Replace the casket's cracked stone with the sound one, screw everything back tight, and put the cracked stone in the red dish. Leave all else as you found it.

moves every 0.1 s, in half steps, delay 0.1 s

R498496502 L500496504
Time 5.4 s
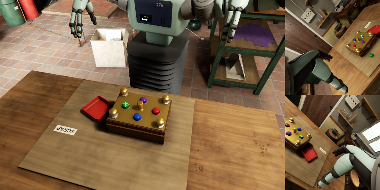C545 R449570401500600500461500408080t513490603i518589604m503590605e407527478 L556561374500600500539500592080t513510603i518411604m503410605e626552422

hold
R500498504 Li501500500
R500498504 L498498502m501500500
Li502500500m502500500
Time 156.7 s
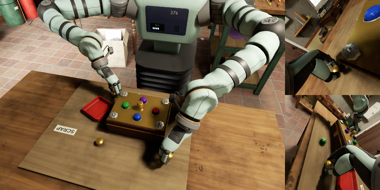C545 R466629385500600500564500423017t512522604i520551606m505554605e398574452 L513628315500600500564500576017t512478604i520448606m506447605e587563374

R502446500500454502500t502514496i498491497m500494498 L500448504500428500500e449442511
R505446493500448500500t502516496m500493498 L500452504500424500500
R513450485500446500500t503517495i498490496 L499454510500424498500
R518456478500446500500m500493497 L496456517500426498500
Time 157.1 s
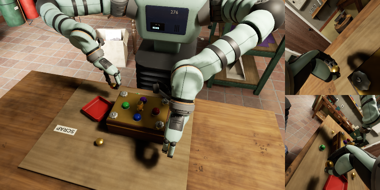C545 R467618384500600500585500447017t512522604i520551606m505554605e399570450 L513617316499600500520500598017t512478604i520448606m506447605e579550376

R525462471500446500500 L492460525500426500500
R529468465500446500500 L491466533500426500500
R529474463500448500500 L492472539500426498500
R529476463500448500500 L490478543500426498500e415494530
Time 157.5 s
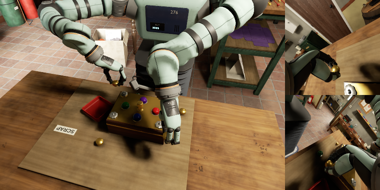C545 R471610377500600500599500486017t513522604i520551606m505553605e406571438 L511609320499600500464500593017t512478604i520448606m506447605e565543381

R529478463498450500500 L488484545500424500500
R527482467498456502500 L486486544500430500500
R520494478498474502500 L490494537502450498500
R511506489 L495504529502472500500
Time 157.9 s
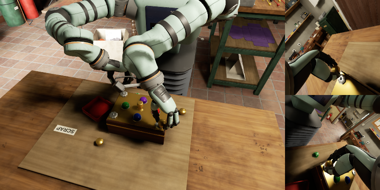C545 R477606369500600500597500523017t513522604i520551606m505553605e419571423 L508606329499600499421500561017t512478604i520448606m506447605e549542387

R506506497 L498506518502488500500
L499502510
R502498502 L503500506500498500500
hold
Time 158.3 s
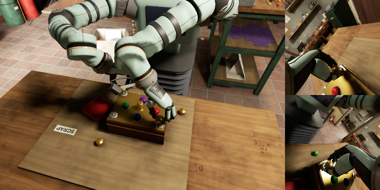C545 R478607367500600500596500527017t513522604i520551606m505553605e421572421 L507607333500600500413500550017t512478604i520448606m506447605e545544388

hold
L502496502
hold
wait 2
R504500504 L504500502
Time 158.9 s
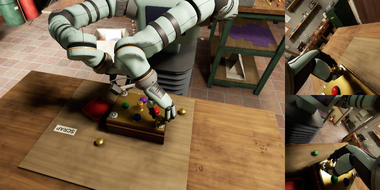C545 R478607367500600499596500526017t513522604i520551606m505553605e421572421 L507608333500600500413500549017t512478604i520448606m506447605e545544388

R504502504502500500500 L506502499
R504504504 L506504499
R504506504 L504506502
R502506504 L502506504
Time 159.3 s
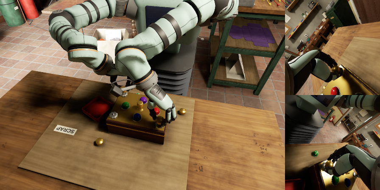C545 R478609367500600500596500526017t513522604i520551606m505553605e421573421 L507609332500600500413500549017t512478604i520448606m506447605e545544388

R502504502 L502502504
L502500502
hold
hold
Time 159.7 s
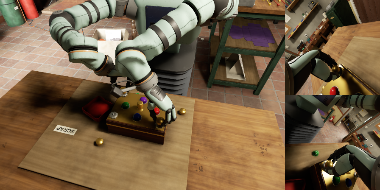C545 R478610368500600500596500526017t513522605i520551606m505552604e421573421 L507610333500600499413501549017t512478604i520448606m506447605e545545388

R502500502500504500500 L502498502500504500500
R502500502500508500500 L502498502500510500500
R502500502500518500500 L502498502500520502500
R504500502500532500500 L502498502502532502500
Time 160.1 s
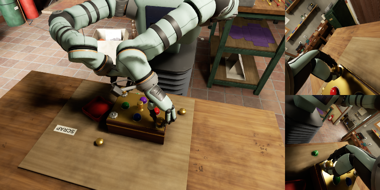C545 R478610368500600500598500522017t513522605i520551606m505553604e421573421 L507610332500600499416501554017t512478604i520449605m506447605e546544388

R504500500500562500500 L502500502502560500500
R502500500500590502500t502518495m500495499e454478547 L502500502500588500500
R502500500498602500500 L502498502500602500500
R502500498498604500500 L502500502502604500500
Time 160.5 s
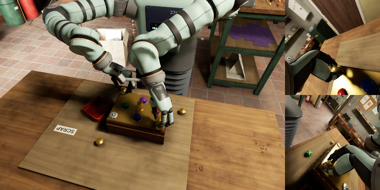C545 R478610367499600501595501470017t512522604i520551605m505553605e414571428 L507610333501600500453501589017t513478604i520449605m505447604e557539385

R502500498500604500500 L500500502502604502500
R500500500500602498500 L502500504502604502500e598530476
R500500500498602498500t503517495i499492498 L502500504500604502500
R500500500498604500500 L502500504500604500500
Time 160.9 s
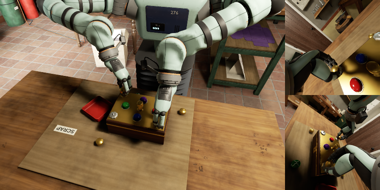C545 R479610367500600501547501412017t512522604i520551605m505553605e410560434 L507610333501600500530500595017t513477604i520448606m505447604e579541379

R500500500500604500500 L502500504502604500500
R500500500500604500500t503515496i498493498m499495498 L502500504502602500500
R500500500498604502500t504513497i498494498m499496499 L502498504500602502500
R498500502498606502500t504511497i498495498m500497499 L502500504500604502500
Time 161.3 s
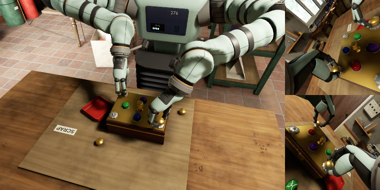C545 R478610367501600501472501404017t511522604i521550606m505553605e419550428 L507610333501600500588499547017t513477604i520448606m505447605e592554376

R498500502500606502500 L502500504502604500500
R498500502500604502500t503510498 L502498504502604500500
R498500502500602502500t503514497i498493498m500495499e616450473 L502498504502604500500e395552494
R498500504500596502500t503517495i498491497m500494498e631440487 L502498504500596500500e372542507
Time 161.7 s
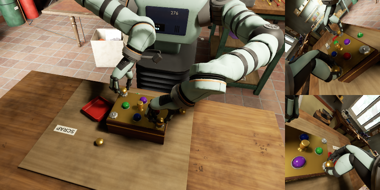C545 R478610367501600501412501452017t513522604i521551606m505553605e439539419 L507610333500600500596500471017t513477604i520448606m505446605e585568373

R500498502498562502500t503518495e594460497 L503500506500560500500
R500496502498524502500t503517495
hold
Rt503516495
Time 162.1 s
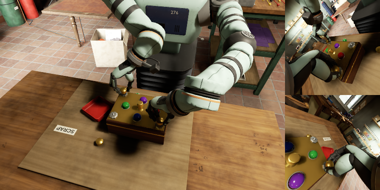C545 R478610367500600500401500487017t513523604i521551606m505554606e458530418 L507610333499600500579501439017t512477604i520448606m505446605e568574374

R500498502t502512497i499494498m500495498 Lt501489498i499507498m499506499
R502498504500496500500t501504499i500498499m500498499 L502498502500496498500t500496499i500502499m500502499
R505496506500490500500t500499500i500501500m500501500 L502498500500490498500t500501500i500499500m500499500
R502496504500482500500t500498500i499501500m500501500 L502498500498480500500t500501500i500499500m501498500e518518494
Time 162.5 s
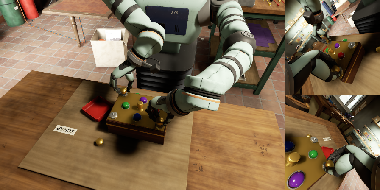C545 R478610367500600500401500485018t513523604i522552606m505554606e458530418 L507610333500600501580500440018t512478604i521448606m505446605e568573374

R502496504500468500500t499498500i499501500m500502500 L502498502498466500500t500502500i499498500m500498500
R502498504500438500500t499497500i499501500m500502500 L502498502500436498500t500502500i499498500m500498500
R502498504500412498500t500496500i500505499m500505499 L502496502500410498500t500504500i499497500m500497500
R500498504500400498500t500497500i499506499 L502496504498398500500t500502500m500497500
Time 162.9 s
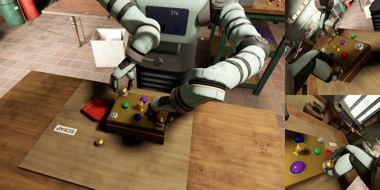C545 R478610367500600500413500451024t513520604i521556606m505557606e451530420 L508610333501600500596499472024t512480604i520444606m505443605e579577373

R498496504500398500500t500499500i499506499 L500496504498396502500i500499499
R498498502500398500500t500501500i499502500m500501500 L498496502500396502500
R498498502500398498500m500499500 L498498502500396502500i500501499m500501500
R496498502500398498500 L498498504498398502500
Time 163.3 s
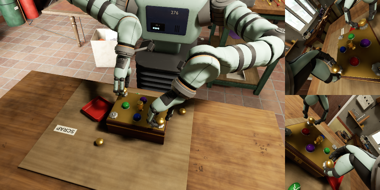C545 R479610367499600501472501404029t513518604i520561605m505561605e428538426 L508610333501600500588499548028t512481604i520442605m505440605e594572374

R496498502500396498500i500499500 L498496504500398502500i500501500
R498498502500396498500 L498496502500396502500
R500498500500398498500 L498496502500396500500
R500500498500398498500 L500496502500396500500i500497500
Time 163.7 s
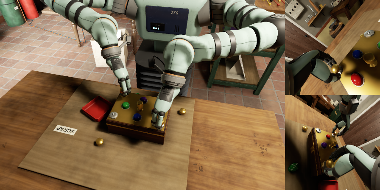C545 R478610368499600500548501412028t513519604i520560605m505560605e413549435 L507610333500600501529499596027t512481604i520443605m505442605e589562374

R500498498502398498500 L500496502500396500500i500497500m500499500
R502498500502398498500 L500498502500396498500t501500500i500498500e394456522
R504498502500396498500 L500496502500396498500
R502498502500402498500 L500494502500402498500
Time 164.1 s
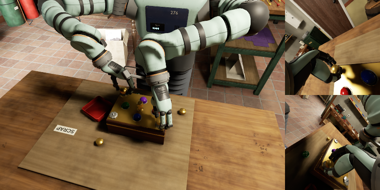C545 R478610367499600501596501471028t513519604i520560605m505559605e412562432 L507610333500600500453500588028t512482604i520440605m505441605e570553376

R504498502500414500500 L500494504500414500500
R506496503498442500500 L503496506500444500500
R504496504500472502500 L503496506500474500500
R502496504500490502500 L502496504500490500500
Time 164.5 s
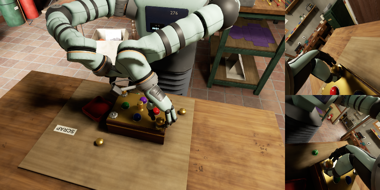C545 R478610367501600500597499525028t513519604i520560605m505559605e421568422 L507610333500600500414500551028t513482604i520440605m505441605e551551382

Re507514491 L502496504500496500500
R502498502 L502498504
hold
hold
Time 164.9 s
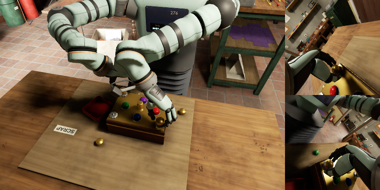C545 R478610367500600500596500526028t513519604i520560605m505559605e421570422 L507610333500600500413500550028t513482604i520440605m505441605e550552383

hold
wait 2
Rt500502500i500497500m500498500 Lt500498500i500502500m500502500
Rt500505500i500495500m500496500 Lt500496500i500504500m500505500
Ri500495500m500496500 L504498502500502500500i500504500
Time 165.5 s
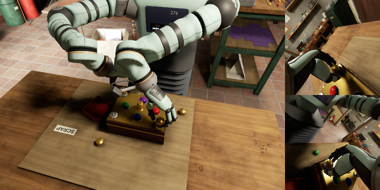C545 R478610367500600500597500526026t513520604i520558605m505559605e421570422 L507610333500600500413500550027t513481604i520441605m505442605e550552383

R502496502500502500500t500504500i500495500m500496500 Lt500496500i500504500m500505500
Rt500502500i500499500m500499500 Li500504500m500499500
R502498502500504500500t500508498i500497499m500498499 L502496504500504500500t500496499i500501499m500502499
R502498502500516500500t501513496i499495498m500496498 L502498504500518500500t501491498i499503499m500504498
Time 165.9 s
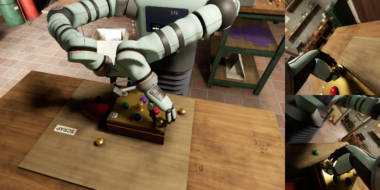C545 R478610367500600500597500525021t513522605i520555606m505556605e421570422 L507610333500600500414500551021t513478604i520445605m505444605e550552382

R502496504500534500500t501515496i499494498m500495498 L502498504500534500500t501493498i499502499
R502496504500564502500t501515496i499492498m500494498 L504496504500562500500t500492498i499504499m500505498
R502498502500590502500 L504496502500590502500
R502498502498600500500t503515496i499492498m500493498e462460548 L504498502500602502500t499491498m500505498
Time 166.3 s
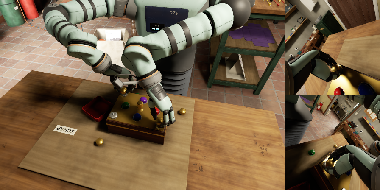C545 R478610367499600501599501488018t512524604i520555605m506555605e416569426 L507610333501600500438500578019t514476604i520445605m505445605e558550380

R502496502498602498500 L502498502500602500500t499490497i499505498m500506498
R502498502500602498500 L502498502500602500500t499488497i499506499
R502498504500602500500t504515495 L504498502502602502500m500507498
R502498504500604500500 L504498502502602502500i500506499
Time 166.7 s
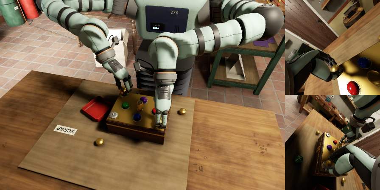C545 R478610367500600501563501422017t512524604i521554605m506555605e410558435 L507610333501600500511500599018t513476604i519445605m506445605e580556375

R502498502500604500500 L504498502500604502500
R502498502500604500500 L502498502500604500500
R502496502498604502500 L502498502502602500500
R502496502498604502500 L502498502502602502500
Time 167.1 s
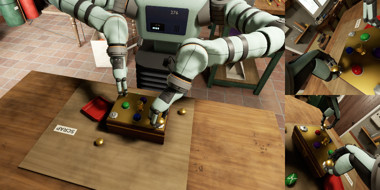C545 R478610367501600501490501400017t512525604i521554605m506555605e417547431 L507610333501600500578499563018t513476604i520446605m506445605e594565374

R502498502500604502500 L502498502500604502500
R502498502502604504500 L502498502500604500500
R500496502502604504500 L502498502500604500500
R500496502500604502500 L500498502500604500500
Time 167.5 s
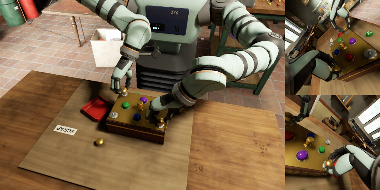C545 R478610367501600500423501436017t513524604i521554605m506555605e437536422 L508610333500600500600500491018t513476604i520446605m506445605e589575373

R502498502500596502500e613472481 L500498502498596500500
R502496502500560502500 L500498504498560500500
Re536494496
Lt500491497i499505498m499506497
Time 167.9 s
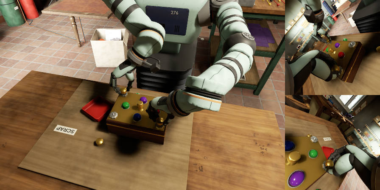C545 R478610367500600499401500487017t513524604i521554605m506555605e457529419 L507610333499600500579501439017t513476604i520446605m506445605e568575374

Rt504513496 Lt500492498i499504499m499505498
Rt503508498i498495499m499496499 Lt500494498i499502499m500504498
R500496502500496500500t501503500i499498500m500499500 L502498502500496500500t500498500i500501500m500501500e492510503
R500496502500492500500t499500500i500501500m500501500 L502498502500490500500t500501500i500499500m501499500e498516500
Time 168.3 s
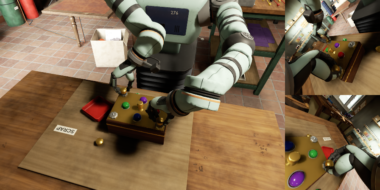C545 R478610367500600500401500486018t513524604i520555606m505555605e459529419 L507610333500600500579500439018t513476604i520445605m505445605e568574374

R500498502500482500500t499499500 L502498504500482498500i500499500m500499500e516518498
R500498502500468500500t499498500i500502500m500502500 L502498504500468498500t500502500i500498500m500498500
R500498502502438500500t500498500i500502500m500502500 L502498502500438500500t500502500i500498500m500498500
R500498502502412500500t500497500i500503500m500503500 L502498502500410500500t500502500i500498500m500498500
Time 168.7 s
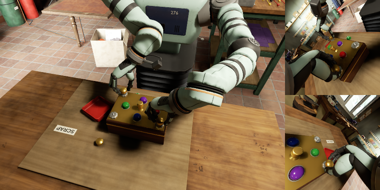C545 R478610367500600500406500466022t513522605i521556606m506557605e455529420 L508610333501600500590499457023t513478604i521443605m506443605e573578373

R500498504500400500500 L500496504498400500500i500498500m500498500
R500496504500398498500i500502500 L499496506498398502500m500499500
R498496504500398498500 L499496506500396502500
R496498504500398498500 L498498504500398502500
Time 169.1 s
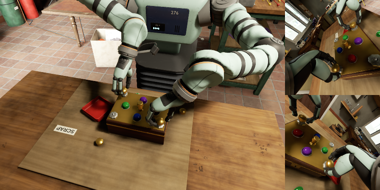C545 R479610367500600501454501411027t513519605i521559606m506559605e434534425 L508610333501600500595499530026t513480604i521441605m506441605e592579373

R496500502500398498500 L498496502500398502500t500501500
R498500502500396498500 L498496502500396502500
R498498502500396498500 L500496502500396500500i499500500
R500498500500398498500 L500496502500396500500
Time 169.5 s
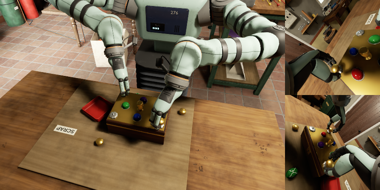C545 R478610368499600501530501405027t513519605i521559606m506560605e416546433 L508610333500600501547499589027t513480604i521441605m506441605e592570373

R500498500500398498500 L500496502498396500500
R500496500500398498500 L500496502500396500500
R502496500500396498500 L500496502500396498500e397458516
R502498500500396498500 L500496502500396498500
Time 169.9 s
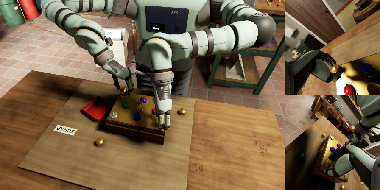C545 R478610367499600500588501453027t513519605i521559606m506560605e411558434 L507610333499600500471499596027t513480604i520440605m506441605e577561374

R504498502500396498500 L502496502500396498500
R504496502500404500500 L502496504500404500500
R504496502500440500500 L500494504500440500500
R506498503500478502500 L500494504500480500500
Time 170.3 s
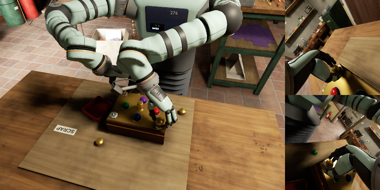C545 R478610367501600500597499523027t513519605i521559606m506560605e419568423 L507610333500600500415500553027t513480604i520440605m506441605e555555380

hold
R502496504
hold
hold
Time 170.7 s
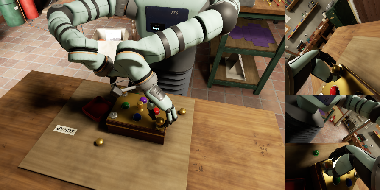C545 R478610367500600500596500527027t513519605i521559606m506560605e421568421 L507610333500600500413500550027t513480604i520440605m506441605e552555381

Rt500506500i499494500m500495500e504512496 Lt500496500i500505500m500505500e494500505
R502498502500502500500
Ri500494500m500495500e504514496 Lm500505500
Rt500503499i500498499m500499499 L504498504500502500500t500501500i501500500m500501500
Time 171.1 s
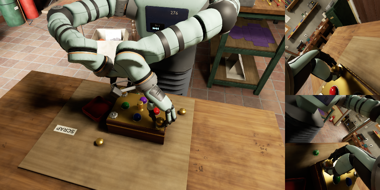C545 R478610367500600500597500526021t513522605i520556606m506556605e421569421 L507610333500600500413500550021t513478604i520444605m506444606e551554381

R502496502500502500500t501509497i499496498m500497498 Lt500495499i500502499m500503498
R502498502500504500500t502515495i499493497m500494497 L502498504500504500500t501488497i499505498m499506497
R502498502500516500500t502516495 L502496504500518500500t501484495i499507498m499507497
R502496502500536500500i499492498m499494498 L502496502500536500500
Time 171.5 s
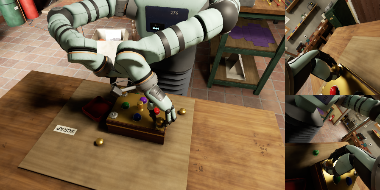C545 R478610367500600500597500523018t513524604i520554605m506555604e421570422 L507610333501600500415501553019t513477604i520445605m505445605e552554381

R502496504500568500500 L504496502500566502500t501486496i499507498m500507497
R502498504500594500500 L504498502500594502500
R502498502498606500500m500494498 L504498502500606500500
R502496502498610500500 L504498502500610500500m500507498
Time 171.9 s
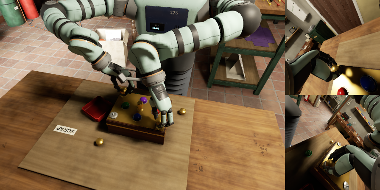C545 R478610367500600500595501467017t512524604i521554605m505555604e413568429 L507610333500600500456500590017t514476604i520446605m505446604e566554377

R502496502500610500500 L504498502502610502500
R502498502500610500500 L504498502502610502500
R502498502500610500500 L504498502500610500500
R502496502498610500500 L504498502500610500500t499487496
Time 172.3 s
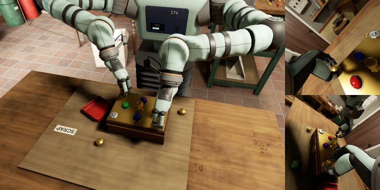C545 R478610367500600501540501408017t512525604i521554605m505555605e411555435 L507610333501600500537499593017t514476604i520446605m505446605e587564373

R502496502498610500500 L504498502502610502500
R502496502500610502500 L504498500502610502500
R502498502500612502500e603438448 L502498500500610502500
R502498500500610502500 L502498500502610502500
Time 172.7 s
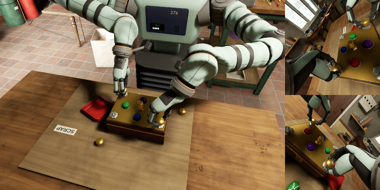C545 R478610367501600501459501409017t512525604i521554605m505555605e423544427 L508610333501600500594499535017t514475604i520445605m505446605e594573374

R500496500500610504500 L502498502502610500500t498487496
R500496502500604504500 L500498502502604502500
R500496502500566502500 L500498502500566502500
L500498504
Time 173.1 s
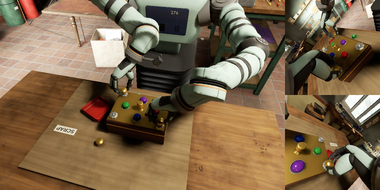C545 R478610367500600499407500462017t512525604i521554605m505555605e447533419 L508610333499600500592501460017t514475604i520445605m505445605e579578373

hold
Rt504514496
hold
hold
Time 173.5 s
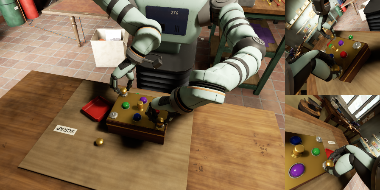C545 R478610367500600500406500466017t512524604i521554605m505555605e450532419 L508610333500600500590500457017t513475604i520445605m505445605e577578373

hold
R498496502
hold
hold
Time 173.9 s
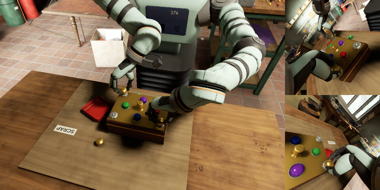C545 R478610367500600500406500466017t513524604i521554605m505554605e450532419 L508610333500600500590500457017t513475604i520445605m505445605e577578373

R498496502500498500500t502511497i498494498m500496499 L500498502500498500500t498491498i499506499m500506498
R498496502500492500500t501504499i499498499m500499499 L500498502500492500500t499497499i500502499m500502499
R500496502500482500500t500499500i500501500m500501500 L500498504500480500500t500501500i500499500m500499500
R500496502500466500500t500499500i501502500m500502500 L500498502500466500500t500501500m500499500
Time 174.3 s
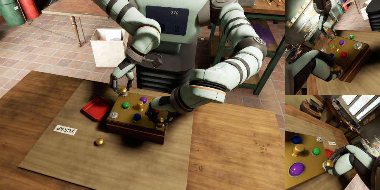C545 R478610367500600500408500462019t513523604i520554605m505555605e449532419 L508610333500600500592500461018t512476604i520445605m505444605e577578373

R500498502500436500500t500499500m500502500 L500498502500436498500t501502500i500498500m500498500
R500500504500406500500t500498500i500502500m500502500 L500498504500406498500t501502500i500498500m500498500
R499498506500392500500i500502500m500502500 L500496504500392502500
R498496504500390500500 L498496504500390502500t500501500i499499500
